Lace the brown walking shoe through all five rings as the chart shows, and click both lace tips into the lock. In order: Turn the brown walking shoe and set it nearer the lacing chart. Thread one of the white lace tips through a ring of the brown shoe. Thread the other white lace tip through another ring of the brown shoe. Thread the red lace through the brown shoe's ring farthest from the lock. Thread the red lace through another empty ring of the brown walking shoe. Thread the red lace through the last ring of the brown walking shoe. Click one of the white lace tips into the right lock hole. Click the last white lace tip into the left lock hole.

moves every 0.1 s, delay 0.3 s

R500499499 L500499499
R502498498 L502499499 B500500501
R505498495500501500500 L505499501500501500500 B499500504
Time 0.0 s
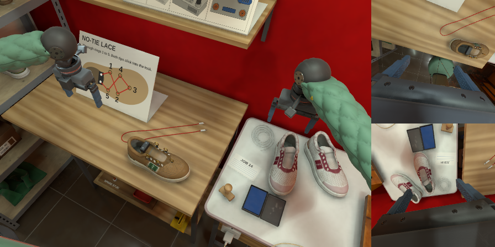C552 R582674382500600500409500542110e612637260 L415660400500600500591500458110e292626376

R509498492500502500500 L510498502500502500500 B497500508
R513499489500503500500 L515498503500502500500 B495500511
R517498486500503500500 L520498504500503500500 B494500515
R520498484500503500500 L522499505500504500500 B494500518
R523499483500504500500 L526499507501504500500 B493500521
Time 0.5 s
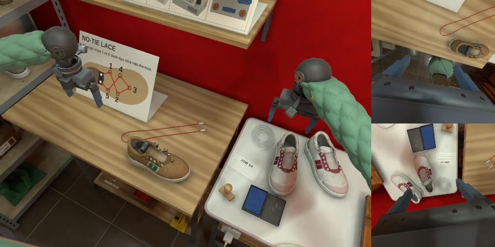C552 R583674382500600500409500542110e612637260 L415661400500600500591500458110e292625376

R524499482500505500500e504504485 L527499508501504500500e529488516 B492500521
R525499481500505500500 L529498507500505499500e530488516 B491500522
R525497480500504500500 L529498506500505499500e530489516 B491500523
R524498481500504499500 L527499506500504500500 B492500523
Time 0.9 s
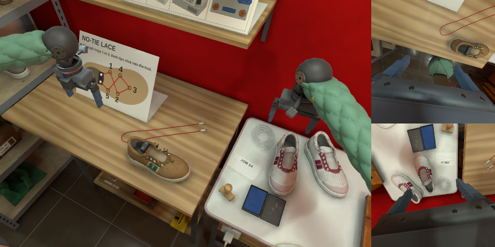C552 R583674382500600500409500542110e612640260 L415660400499600500591500458110e293621372

R522498483500504499500 L524499507500504500500 B493500521
R519499486500504500500 L522500507500504499500 B493500518
R516499488500503500500 L518499506501503499500 B494500515
R511498489500502500500 L513499503501502500500 B496500511
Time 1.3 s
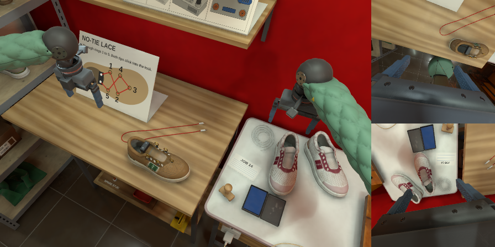C552 R583673381500600500409500542110e612642260 L415660400499600500591500458110e294616366

R507498492 L508499502 B497500508
R503498496500501500500 L504499501500501500500 B498500505
R500498499
hold
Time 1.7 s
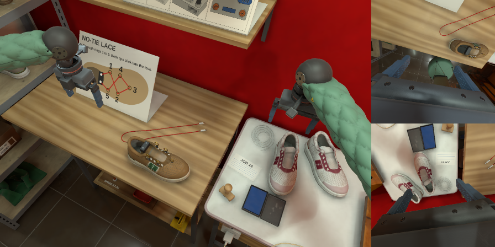C552 R583674381500600500409500542110e612644260 L415660400500600500591500458110e295615363

L498499499
hold
hold
hold
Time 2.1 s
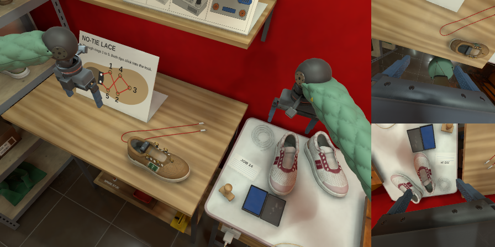C552 R583674382500600500409500542110e612645261 L415660400500600500591500458110e295614362

hold
Re499498506 L499500499e504500505
R499499499 Le504498505
Re500495505 Le503496505
Re500494505 Le503496505
Re500492505 Le503494506
Re500491505 Le503493506
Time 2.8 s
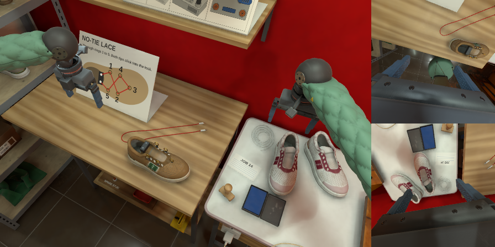C552 R583674381500600500409500542110e612644261 L415661400500600500591500458110e295614362

Re500489505 Le503492507
Re500489505 Le503492507
Re500488505 Le503491507
R499499499e500488505 Le503490507
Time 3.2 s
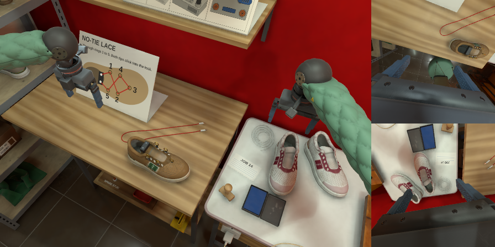C552 R583674381500600500409500542110e612641260 L415660400500600500591500458110e294611363

Re500486505 Le503489507
Re500487505 Le503489507
Re500487506 Le503490508
Re500486506 Le503489508
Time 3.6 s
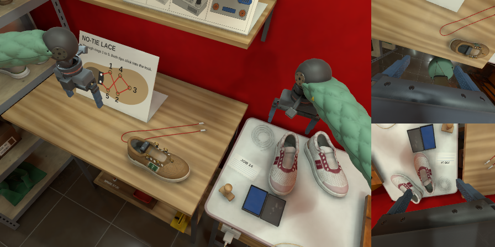C552 R583674381500600500409500542110e613636259 L415661400500600500591500458110e294606364

Re500485506 Le504488508
Re500485506 Le504488508
Re500485506 Le504488508
Re500484507 Le504488508
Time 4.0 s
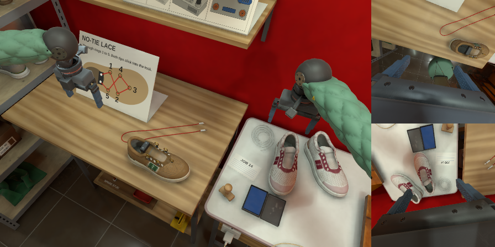C552 R583674381500600500409500542110e613630259 L415661400500600500591500458110e293601365

Re500483507 Le504487508
Re499483507 Le505487508
Re499484507 Le505487508
Re499484508 Le505488508
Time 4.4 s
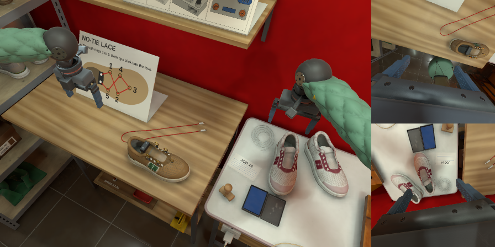C552 R583674381500600500409500542110e614624258 L415661400500600500591500458110e293595367

Re499484508 Le505488508
Re499484508 Le505488508
R498497500e499484508 Le505488508
Re499486509 Le506490507
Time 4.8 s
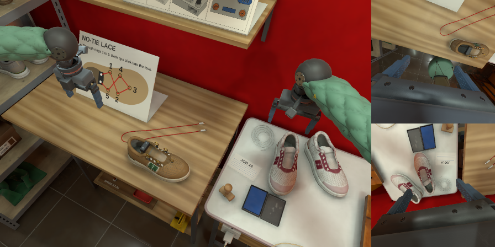C552 R583674381500600500409500542110e614617258 L415661400500600500591500458110e293589369

R499498499e499489508 Le505493506
Re499492508 L499498499e505494506
Le505495506
hold
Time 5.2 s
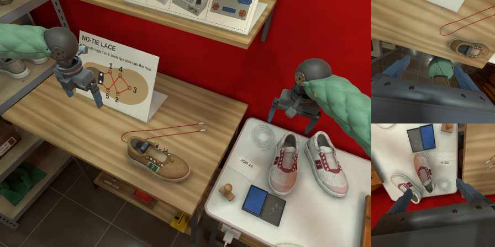C552 R583674382500600500409500542110e615610259 L415661400500600500591500458110e294584370

R498498499e498495508 Le505498505
hold
hold
L498499499
